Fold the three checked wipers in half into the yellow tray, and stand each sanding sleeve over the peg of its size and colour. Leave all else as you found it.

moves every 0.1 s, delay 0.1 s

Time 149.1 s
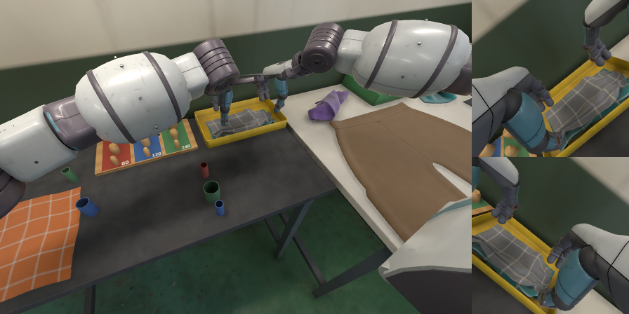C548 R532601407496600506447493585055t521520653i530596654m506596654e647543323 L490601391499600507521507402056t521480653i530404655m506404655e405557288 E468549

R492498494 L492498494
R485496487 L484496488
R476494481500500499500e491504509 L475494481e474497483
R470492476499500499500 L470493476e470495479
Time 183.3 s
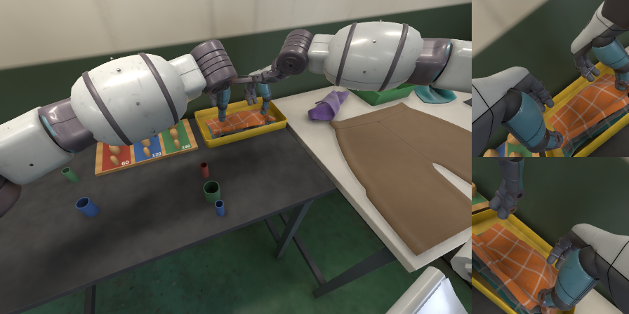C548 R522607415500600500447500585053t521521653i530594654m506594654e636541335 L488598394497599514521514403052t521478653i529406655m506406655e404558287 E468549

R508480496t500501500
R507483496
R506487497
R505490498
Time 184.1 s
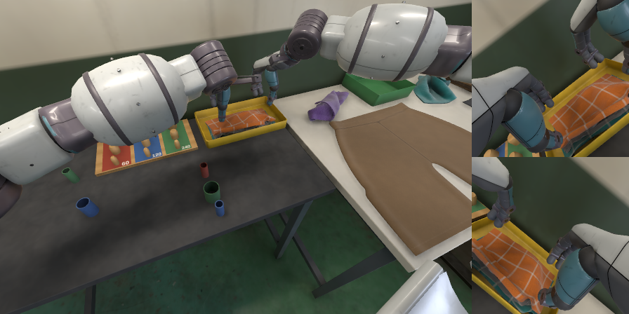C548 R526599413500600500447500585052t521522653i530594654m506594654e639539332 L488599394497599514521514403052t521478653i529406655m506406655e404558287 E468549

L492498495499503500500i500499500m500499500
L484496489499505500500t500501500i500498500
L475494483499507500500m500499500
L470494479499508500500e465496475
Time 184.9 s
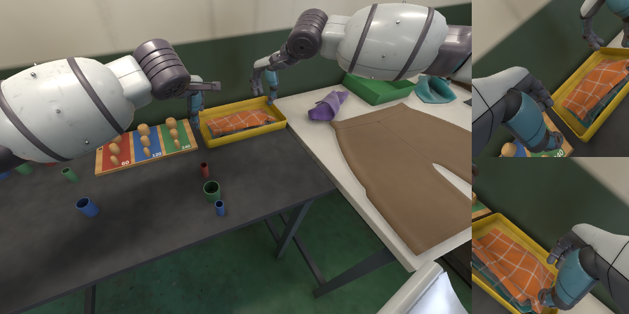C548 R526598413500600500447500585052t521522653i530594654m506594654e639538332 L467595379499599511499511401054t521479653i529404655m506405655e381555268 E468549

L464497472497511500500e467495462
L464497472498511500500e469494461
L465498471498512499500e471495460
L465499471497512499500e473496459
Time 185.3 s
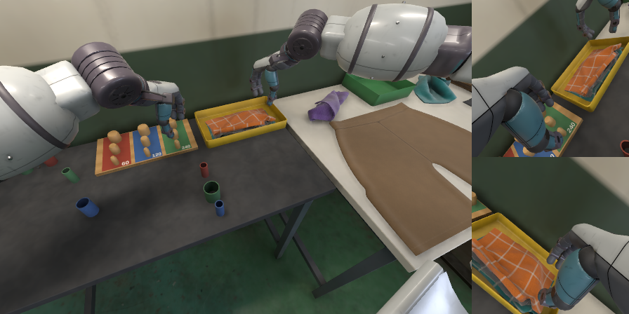C548 R526599413500600500447500585052t521522653i530594654m506594654e639538332 L452594366501600509482509402054t521479653i529404655m506405655e367553251 E468549

L464499470497511500500e476495460
L465500470497511500500e478494460
L466500470497511500500e480495460
L466500470498512500500e482497459
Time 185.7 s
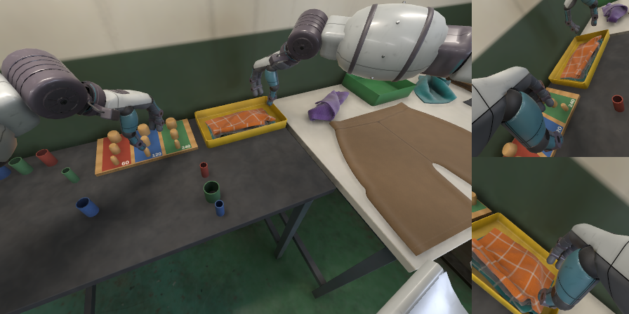C548 R526599413500600500447500585052t521522653i530594654m506594654e639538332 L438594353501600506466506406054t521479653i529404655m506405655e358551234 E468549

L467502468498512500500e484497459
L467502468498511500500e486497460
L468503467498510500500e488498460
L469505467498511500500e490499461
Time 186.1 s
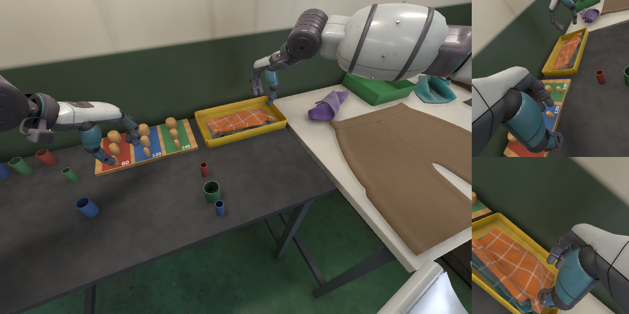C548 R526598413500600500447500585052t521522653i530594654m506594654e639538332 L424594339501600504451504413054t521479653i529404655m506405655e352550216 E468549

L469506467498511501500
R500500500 L469507467498511501500
L470509467497513501500
L471512469497513501500
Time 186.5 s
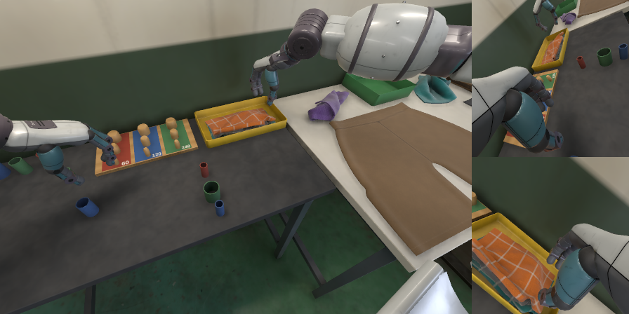C548 R526598413500600500447500585052t521522653i530594654m506594654e639538332 L411597325500600502437502423054t521479653i529404655m506405655e349551200 E468549

L476517476498511500500
L483521483498509500500e499504484
L489521490499506500500
L494517494499504500500
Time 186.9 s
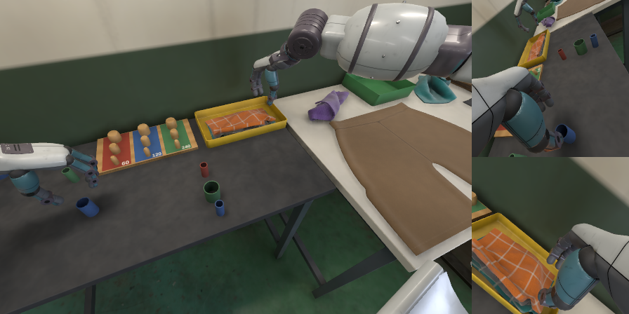C548 R526598413500600500447500585052t521522653i530594654m506594654e639538332 L403605317500600501427501432054t521479653i529404655m506405655e349553193 E468549

L497511497
hold
L500500500
hold
L500501500
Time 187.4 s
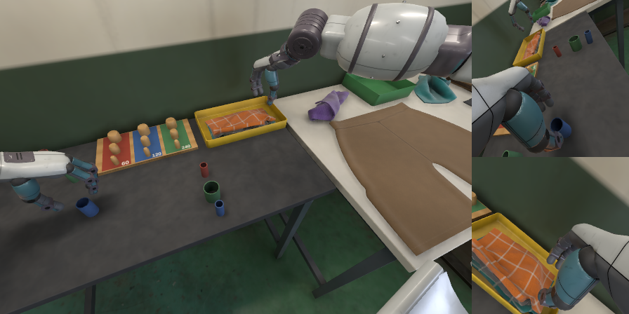C548 R526598413500600500447500585052t521522653i530594654m506594654e639538332 L402608316500600500426500433054t521479653i529404655m506405655e349554192 E468549

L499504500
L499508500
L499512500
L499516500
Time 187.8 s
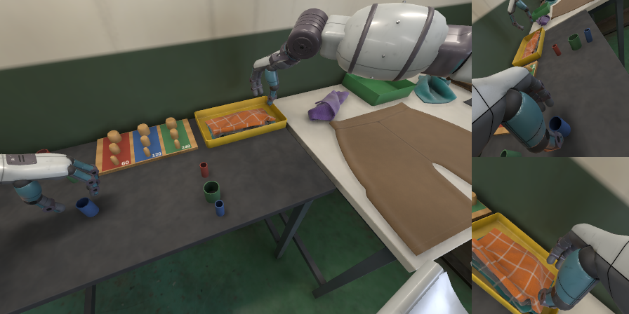C548 R526598413500600500447500585052t521522653i530594654m506594654e639538332 L402611316500600500426500433054t521479653i529404655m506405655e350555192 E468549

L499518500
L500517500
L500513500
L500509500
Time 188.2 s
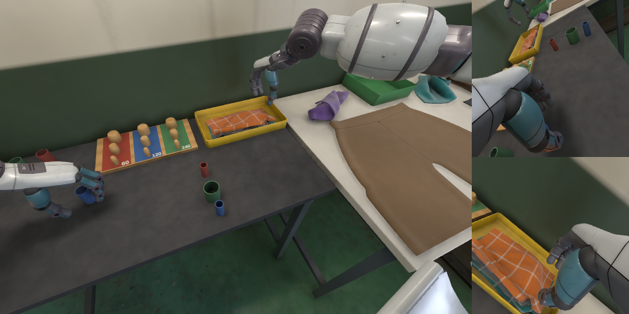C548 R526598413500600500447500585052t521522653i530594654m506594654e639538332 L402618316500600500426500433054t521479653i529404655m506405655e350558192 E468549

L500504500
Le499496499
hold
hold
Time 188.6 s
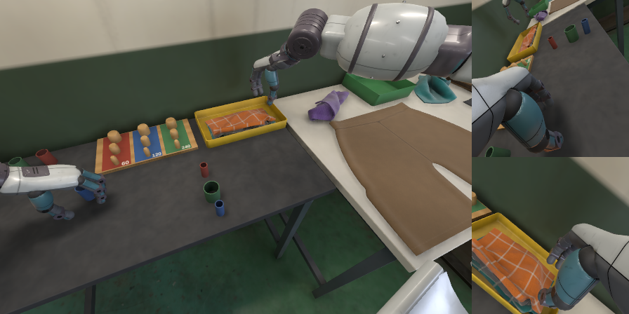C548 R526598413500600500447500585052t521522653i530594654m506594654e639538332 L402619316500600500426500433054t521479653i529404655m506405655e350557192 E468549

L502501503
L502501507
L501500510
L498500512
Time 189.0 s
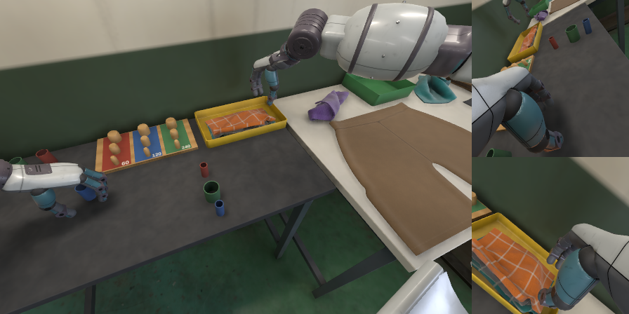C548 R526598413500600500447500585052t521522653i530594654m506594654e639538332 L402619318500600500426500433054t521479653i529404655m506405655e350558195 E468549

L495500512
L491500512
L489500512
L490500512
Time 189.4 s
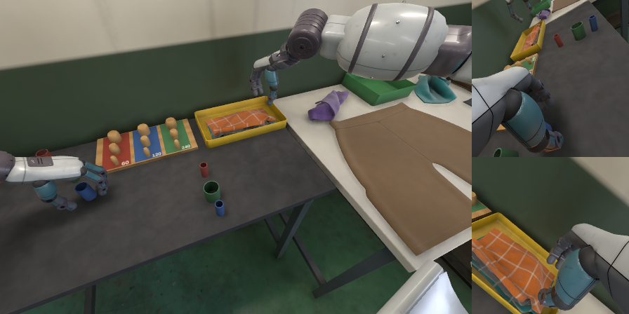C548 R526598413500600500447500585052t521522653i530594654m506594654e639538332 L399619323500600500426500433054t521479653i529404655m506405655e351559199 E468549

L491500511
L492500510
L494500507
L495500505
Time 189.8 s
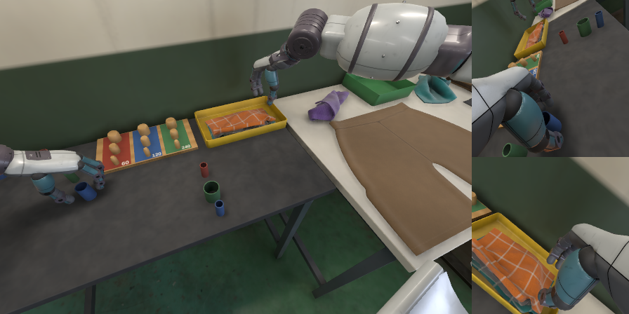C548 R526598413500600500447500585052t521522653i530594654m506594654e639538332 L396619327501600500426500433054t521479653i529404655m506405655e351560202 E468549

hold
L499500501
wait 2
Lt500498500i500502500m500502500
Lt500494500i500505500m500505500
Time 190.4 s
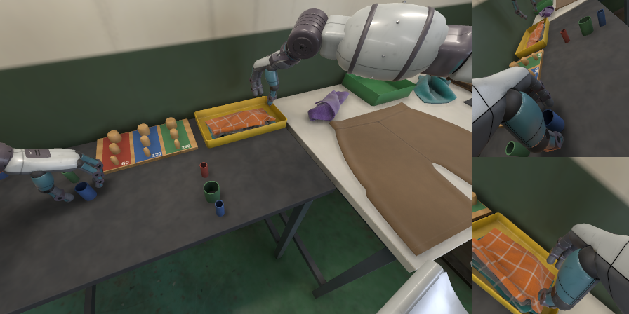C548 R526598413500600500447500585052t521522653i530594654m506594654e639538332 L395619328500600500426500433054t521479653i529405655m506405655e351560203 E468549

Li500505500m500505500
Lt500495500i500506500m500505500
Lt500496500i500506500m500505500
Lt500496500i500506500m500505500
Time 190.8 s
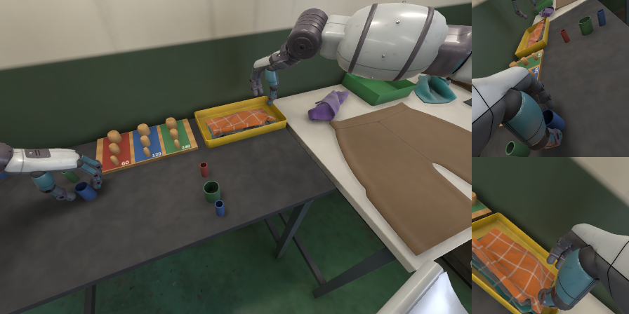C548 R526598413500600500447500585052t521522653i530594654m506594654e639538332 L395619328500600500426500433041t522473653i529412655m506411655e351560203 E468549

Lt500496500i500506500m500505500
Lt500495500i500506500m500505500
Lt500495500i500506500m500505500
Lt500495500i500506500m500505500
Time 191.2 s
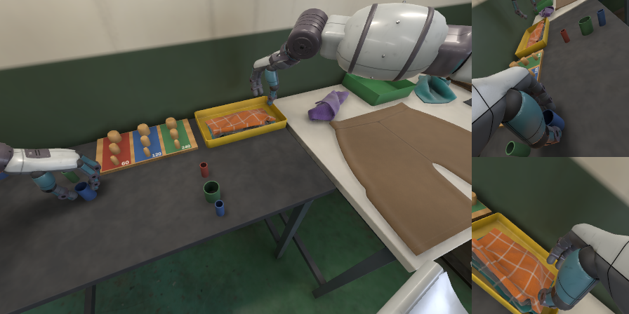C548 R526598413500600500447500585052t521522653i530594654m506594654e639538332 L395619328500600500426500433029t522468654i529419655m506418655e351560203 E468549

Lt500495500i500506500m500505500
Lt499500500i500501500m500502500
Lt500495499i500503499
Lt500491498i500505498m500501499
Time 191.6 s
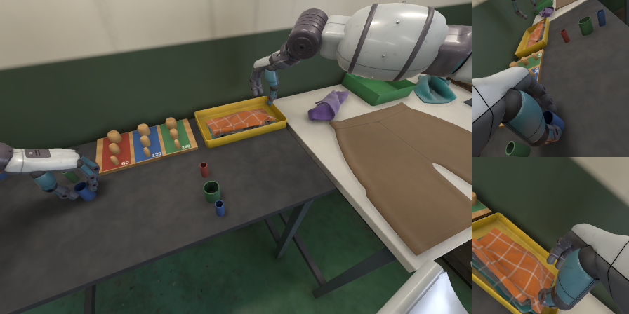C548 R526598413500600500447500585052t521522653i530594654m506594654e639538332 L395619328500600500426500433027t521468654i529421655m506420655e351560203 E468549

Lt501488497i500507498m500502499
hold
Lt501489497i500508498m500504498
hold
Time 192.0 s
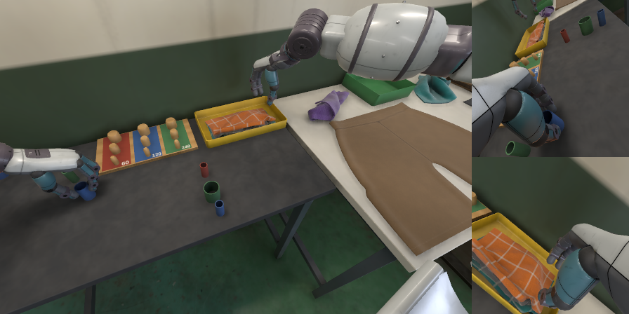C548 R526598413500600500447500585052t521522653i530594654m506594654e639538332 L395619328500600500426500433024t522465653i530422655m506420655e351560203 E468549

hold
L500492500
L501484501501500500500e498491500
L503476504e498488502
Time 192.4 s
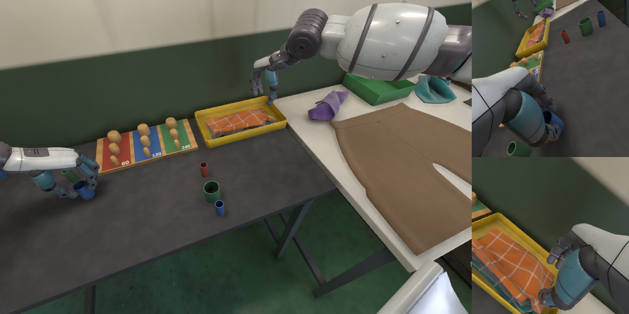C548 R526598413500600500447500585052t521522653i530594654m506594654e639538332 L395615328500600500426500433023t522465653i530423655m505420654e351558203 E468549

L505472508502500500500e499489506
L509473516
L513477523501500499500
L516483529501500499500
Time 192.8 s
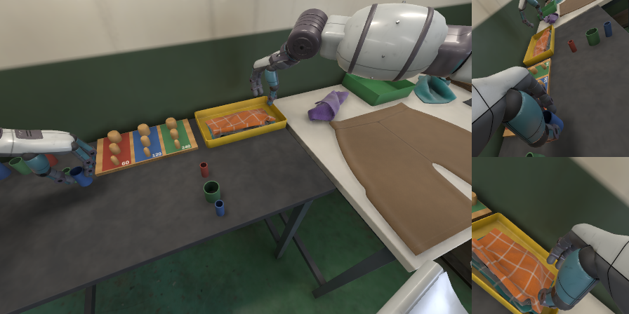C548 R526598413500600500447500585052t521522653i530594654m506594654e639538332 L399605335501600502426502433023t522465653i530423655m505420654e351555209 E468549

L517488532
L519493532501500500500e508498533
L519496532e509498533
L519497532e511499534
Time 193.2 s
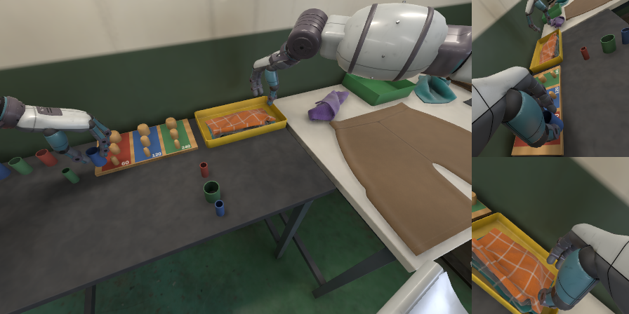C548 R526598413500600500447500585052t521522653i530594654m506594654e639538332 L406601348501600503426503433023t522465653i530423655m505420654e355554223 E468549

L519498533e512499533
L520499533
L520500532
L519499532
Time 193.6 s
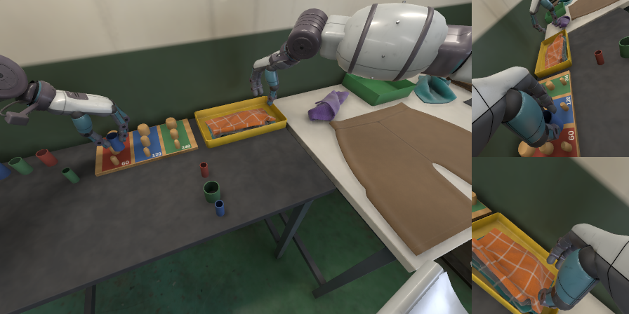C548 R526599413500600500447500585052t521522653i530594654m506594654e639538332 L415600362501600503426503433023t522465653i530423655m505420654e360554238 E468549

L518500532
L515505529e515500527
L512510524
L509512517
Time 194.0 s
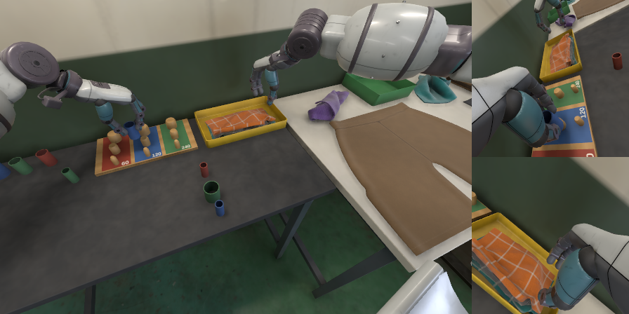C548 R526598413500600500447500585052t521522653i530594654m506594654e639538332 L421602375501600503426503433023t522465653i530423655m505420654e367555250 E468549

L506510511
L502505505
L501501501
L500500500
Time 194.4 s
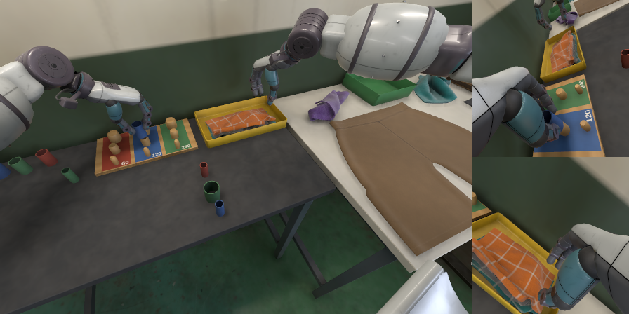C548 R526598413500600500447500585052t521522653i530594654m506594654e639538332 L423605378501600503426503433023t522465653i530423655m505420654e369556253 E468549

hold
hold
L501502500
L501503499499500500500
L501504499
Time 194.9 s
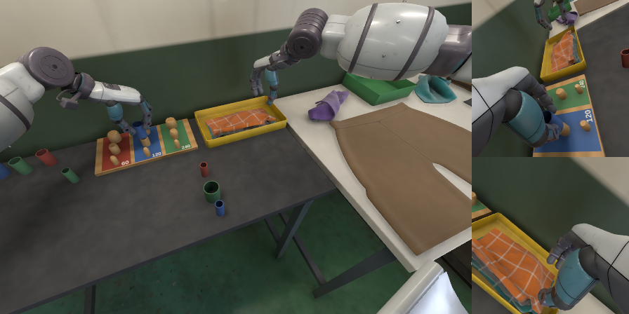C548 R526598413500600500447500585052t521522653i530594654m506594654e639538332 L423605378501600503426503433023t522465653i530423655m505420654e369557253 E468549

L501504499
L501505499
L500505500
L500506500
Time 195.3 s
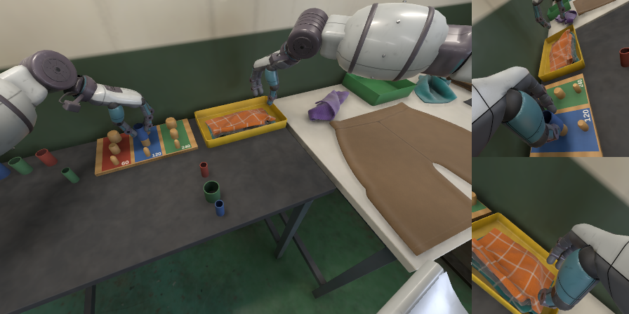C548 R526598413500600500447500585052t521522653i530594654m506594654e639538332 L423607378501600503426502433023t522465653i530423655m505420654e369558253 E468549

L500507500
L500507500
L500507500
L500507500
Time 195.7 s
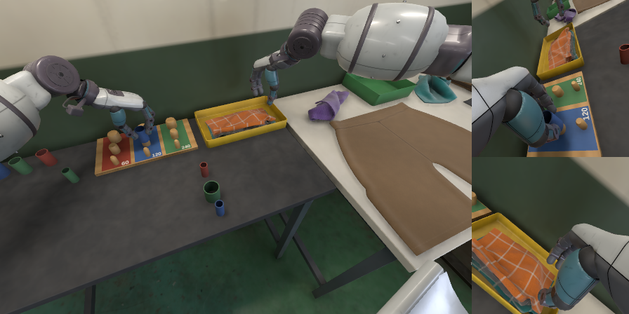C548 R526598413500600500447500585052t521522653i530594654m506594654e639538332 L423610378501600503426503433023t522465653i530423655m505420654e370559253 E468549

L500508500
L500508500
L500508500t502490498m501505499e500501499
hold
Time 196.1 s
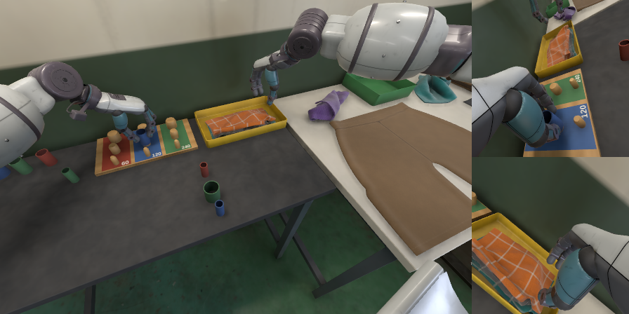C548 R526598413500600500447500585052t521522653i530594654m506594654e639538332 L423614378501600503426502433023t522465653i530423655m505420654e370561253 E468549

hold
hold
Lt501492499i499505499m500503499
Lt500497500i500502500m500501500
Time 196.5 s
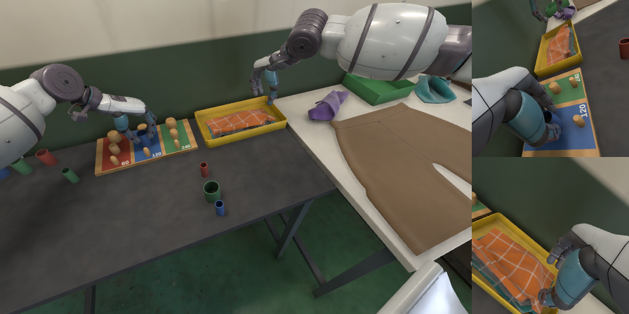C548 R526598413500600500447500585052t521522653i530594654m506594654e639538332 L423614378501600503426503433023t522465653i530423655m506420655e370560253 E468549

Lt500501500i500499500m500499500
hold
Lm500499500
Lt500501500i500499500m500499500
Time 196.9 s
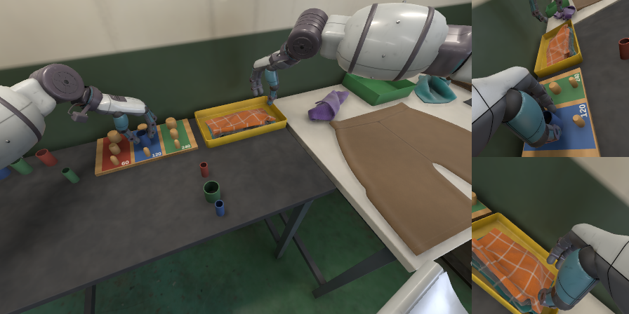C548 R526598413500600500447500585052t521522653i530594654m506594654e639538332 L423614378501600503426503433026t522467654i530422655m506419655e370560253 E468549

Lt500503500i500497500m500497500
Lt500507500i500490500m500493500
Lt500509500i500488500m500491500
Li500490500m500492500
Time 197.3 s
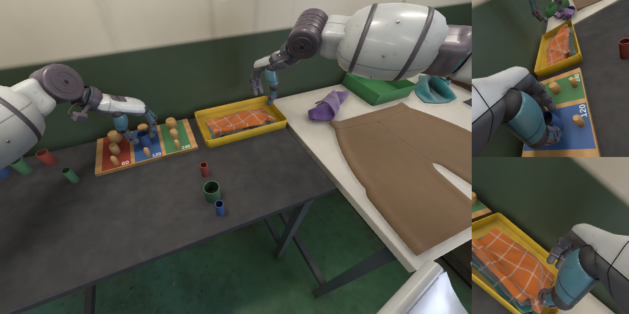C548 R526598413500600500447500585052t521522653i530594654m506594654e639538332 L423614378501600503426503433040t522473654i530413655m506412655e370560253 E468549

Lt499503500
hold
hold
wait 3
L500490500
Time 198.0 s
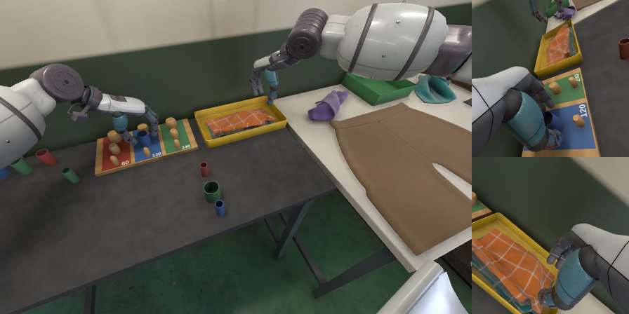C548 R526598413500600500447500585052t521522653i530594654m506594654e639538332 L423614378501600503426503433048t521476654i530408655m506408655e370560253 E468549

L500480500
L500475500
L500477499
L500485500
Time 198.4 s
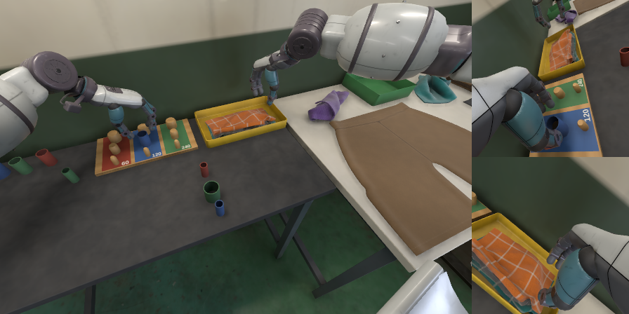C548 R526598413500600500447500585052t521522653i530594654m506594654e639538332 L423605378501600503426503433048t521476654i530408655m506408655e369557253 E468549

hold
hold
hold
L491498498500499500500e497496497
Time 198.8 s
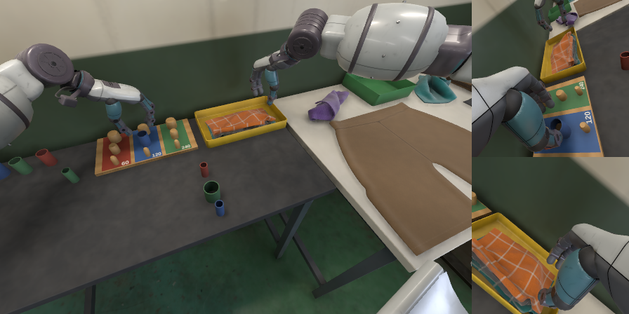C548 R526598413500600500447500585052t521522653i530594654m506594654e639538332 L423604378501600503426503433048t521476654i530408655m506408655e369556253 E468549

L482496495e494495493
L473493493499498500500e492494489
L468494492498497500500e491494487
L461493492499496500500e490494486
